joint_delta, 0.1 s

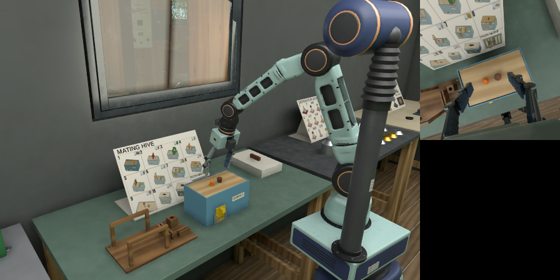R joints -29 17 -8 112 -6 34 23, 513 168 206, 31 2 -95, 7 -100 0, 94. Torso joints 404. Base. Camera -487 840 760, 79 -51 -34, -53 -85 1

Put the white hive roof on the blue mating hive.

R501500500500500500499500 B500499500
